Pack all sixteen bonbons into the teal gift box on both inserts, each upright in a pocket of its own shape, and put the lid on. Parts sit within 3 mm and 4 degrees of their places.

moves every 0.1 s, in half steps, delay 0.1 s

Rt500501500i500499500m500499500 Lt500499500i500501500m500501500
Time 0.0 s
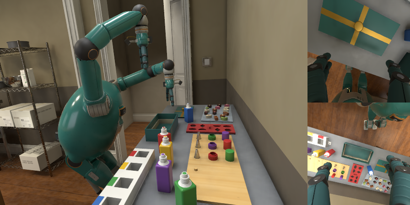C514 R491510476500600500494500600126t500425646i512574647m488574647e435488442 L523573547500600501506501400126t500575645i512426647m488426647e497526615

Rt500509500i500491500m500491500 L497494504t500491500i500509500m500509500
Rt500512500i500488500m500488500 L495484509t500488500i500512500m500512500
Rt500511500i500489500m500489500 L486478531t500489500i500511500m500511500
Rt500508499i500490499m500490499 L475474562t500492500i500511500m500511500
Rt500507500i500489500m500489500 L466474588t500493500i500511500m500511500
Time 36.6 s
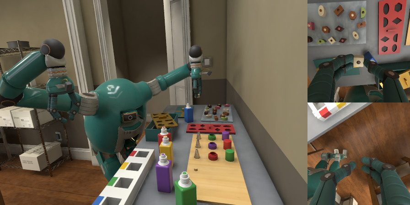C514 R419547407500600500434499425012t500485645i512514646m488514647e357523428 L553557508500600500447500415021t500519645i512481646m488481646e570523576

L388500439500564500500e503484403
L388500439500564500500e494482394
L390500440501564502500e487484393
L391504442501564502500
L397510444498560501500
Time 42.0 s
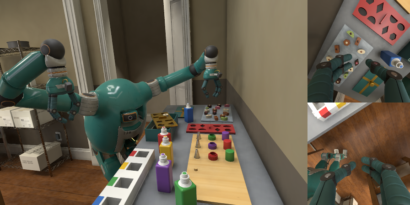C514 R419547407500600500434500425012t500485645i512514646m488514647e357524428 L585560509499600500404499472032t500525646i512476647m488476646e572529578

L589560527501496497500
L557580516
L526582507
L507566501
L500544500
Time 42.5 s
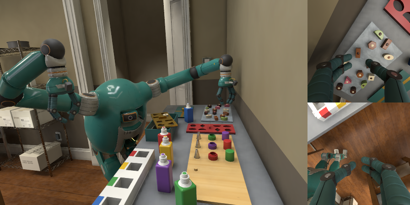C514 R419547407500600500434500425012t500485645i512514646m488514647e357524428 L602577515500600500405500470032t500525646i512476647m488476646e572534582

L499524498
hold
hold
hold
hold
L501510502t500497500i500503500m500503500
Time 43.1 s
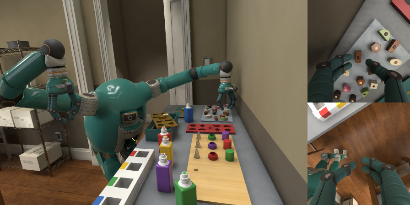C514 R419547407500600500434500425012t500485645i512514646m488514647e357524428 L602581515500600500405500470032t500525646i512476647m488476646e572535582

L501520502499502503500t500496499m500502500
L501524502t500497500m500503500
L503522501t500497499i500502499
L502518499t500501500i500500501m500499500
L500516500t500501500i500501500m500501500
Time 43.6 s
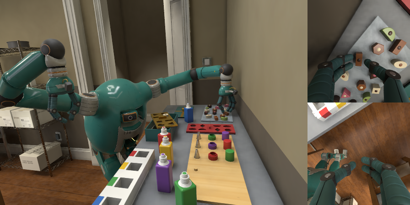C514 R419547407500600500434500425012t500485645i512514646m488514647e357524428 L602587515499600500404499471025t500521645i512479646m488479646e572536583

L498512501
L500508500m500501500
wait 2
L500500500
hold
Lt500497500i500504500m500504500
Lt500496500i500505500
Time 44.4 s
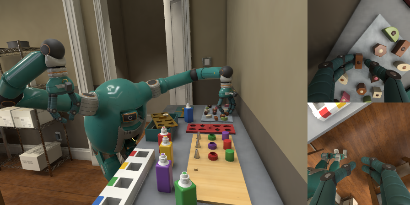C514 R419547407500600500434500425012t500485645i512514646m488514647e357524428 L602589515499600500404499471024t500522645i512480646m488480646e572537583

L501500502499500498500t500496500m500505500
Lt500496500i500505500m500505500
Lt500496500i500504500m500504500
L500502500502500499500t500496500m500503500
L500500500t500498499i500501499m500501499
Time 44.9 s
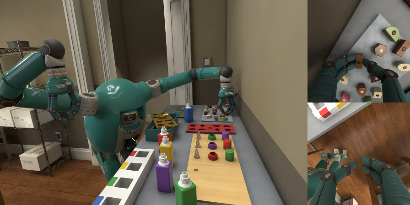C514 R419547407500600500434500425012t500485645i512514646m488514647e357524428 L602589515500600500404500471014t500517646i512486647m488485647e572537583

L500488500t500496498i500503498m500503498
L500472500
L500444500t500495498i500505499m500505499
L497420499500498500500e497478490
L489400496500496500500e497470484
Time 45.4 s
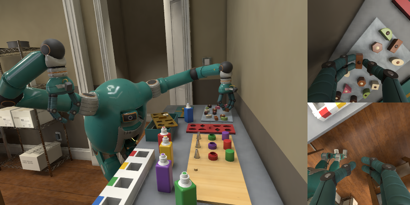C514 R419547407500600500434500425012t500485645i512514646m488514647e357524428 L602574515501600500405500470013t500516645i512486647m488486646e572534582

L474394493500490500500m500504499
L443412484500478500500
L414438475501466502500
L396468469501458502500
L387490466500456500500
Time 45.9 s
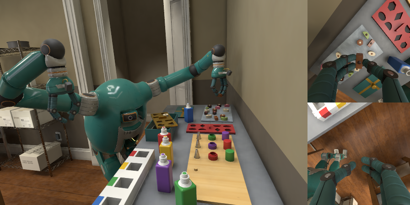C514 R419547407500600500434500425012t500485645i512514646m488514647e357524428 L585557509501600500414500449013t500516645i512486647m488486647e572528577

L386500467501454502500e499486480
L382500464499452503500
L384500464499454503500
L385502465499454503500
L385502465499452503500
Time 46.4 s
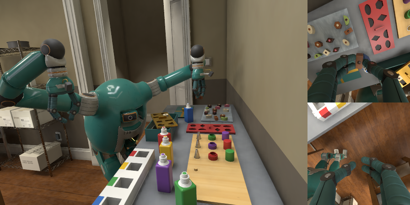C514 R419547407500600500434499425012t500485645i512514646m488514647e357524428 L554557500501600500443500418013t500516645i512486647m488486647e572524567

L385500465501452502500e491474433
L385500465501454502500e484468427
L383500466499454503500e478466424
L383500466499452503500e471466418
L386500467499452503500e461462417
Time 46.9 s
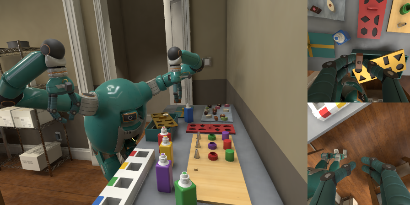C514 R419547407500600500434499425012t500485645i512514646m488514647e357523428 L522557490501600500483500402013t500516645i512486647m488486647e567516547

L388510468501454502500
L398520470501458502500
L429538477498470501500
L461550488498484501500
L485546496501492502500
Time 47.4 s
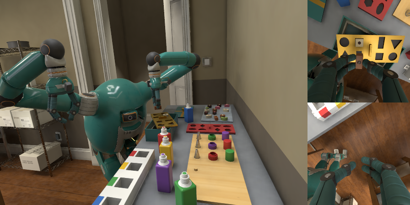C514 R419547407500600500434499425012t500485645i512514646m488514647e357524428 L500566483501600500514500401013t500516645i512486647m488486647e558511528

L497530499
L500514500
hold
hold
L500508500498500501500
L501516502
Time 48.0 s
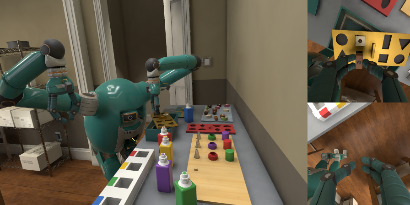C514 R419547407500600500434500425012t500485645i512514646m488514647e357524428 L499569483500600500515500401013t500516645i512486647m488486647e559513527

L501516502
L500512500
L500510500
L500508500
hold
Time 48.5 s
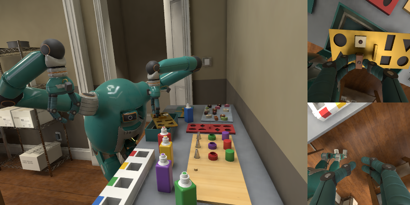C514 R419547407500600500434500425012t500485645i512514646m488514647e357524428 L500573483500600500515500401013t500516645i512486647m488486647e560515527

L500502500
hold
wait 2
Lt500498499i500502499m500502499
Lt500499500i500501500m500501500
Lt500501500i500498500m500498500
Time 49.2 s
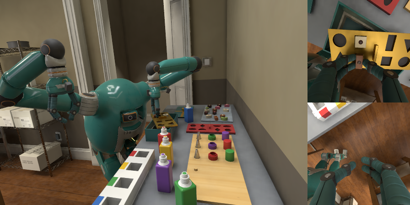C514 R419547407500600500434500425012t500485645i512514646m488514647e357524428 L500573483500600500515500401014t500517645i512486647m488486647e560515527

Lt500503500i500497500m500497500
Lt500504500i500496500m500496500
Lt500504500i500496500m500496500
Lt500502500i500496500m500496500
Li500497500
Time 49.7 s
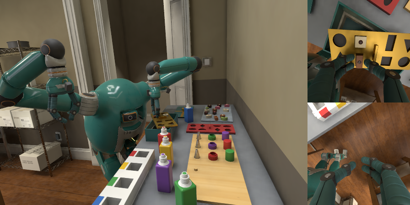C514 R419547407500600500434500425012t500485645i512514646m488514647e357524428 L500573483500600500515500401023t500522645i512481647m488481647e560515527

hold
hold
L500492500
L500478500
L507460505500496500500e496474520
L520440514500490500500e501468538
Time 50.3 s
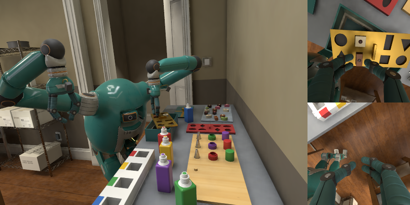C514 R419547407500600500434500425012t500485645i512514646m488514647e357524428 L500568483500600500516500401025t500521645i512479647m488480647e559513529

L545440533500480500500
L574460555500468500500
L594482569500462500500
L602494575500458500500
L602498577502456499500
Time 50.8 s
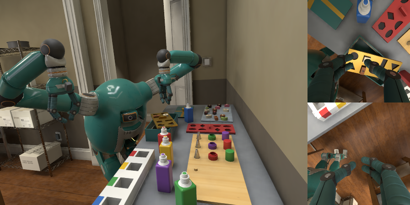C514 R419547407500600500434500425012t500485645i512514646m488514647e357524428 L520559498500600499544499410025t500521645i512479647m488479647e567513555

L600500576502456499500e511524631
L600500576502456499500e500526627
L599500574502458499500e491530618
L602500575502456499500e483532611
L602500575500456500500
